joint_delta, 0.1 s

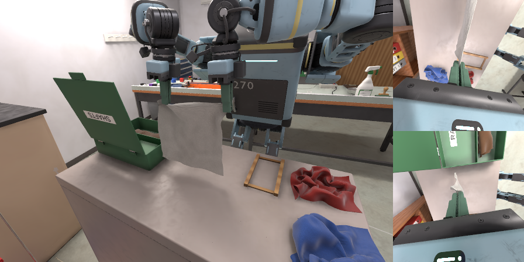R joints 146 33 -111 97 112 -90 142, 506 -190 264, -1 -10 -99, -100 -9 2, 2. L joints 135 10 -96 82 108 -94 -20, 504 15 263, 0 6 -100, -100 1 0, 2. Torso joints 417. Base. Camera 943 169 420, -78 -45 -44, -48 88 -5

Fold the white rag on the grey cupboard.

R487482493462493507479501 L493492490464492504471501 B500500500
